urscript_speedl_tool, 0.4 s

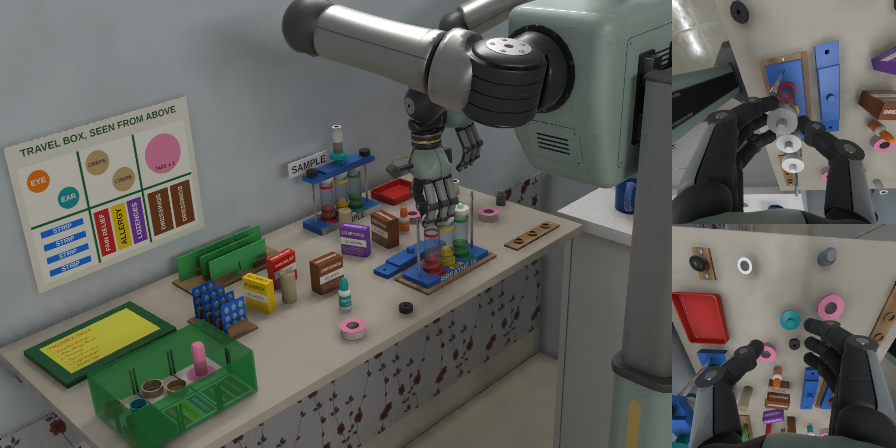R 231 720 1859, -1 100 0, 77 0 -64, 47, tips 0 -33 145, 23 31 146, 0 32 147, -23 31 147. L 146 714 1540, 3 100 -6, -47 7 88, 30, tips 0 23 145, 23 -15 146, 0 -25 147, -23 -16 145. Base. Camera 1759, -3 42 91, 100 6 0

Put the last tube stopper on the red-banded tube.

speedl(in_tool([0.000, 0.000, 0.000, 0.00, 0.00, 0.00]), a=5) # right
rq_move(160) # right
set_thumb([0.000, 0.000, 0.000]) # right
set_index([0.000, 0.000, 0.000]) # right
set_middle([0.000, 0.000, 0.000]) # right
set_ring([0.000, 0.000, 0.000]) # right
speedl(in_tool([0.000, 0.000, 0.014, 0.00, 0.00, 0.00]), a=5) # left
rq_move(223) # left
set_thumb([0.000, 0.000, 0.000]) # left
set_index([0.000, 0.000, 0.000]) # left
set_middle([0.000, 0.000, 0.000]) # left
set_ring([0.000, 0.000, 0.000]) # left
set_base([0.000, 0.000, 0.000])
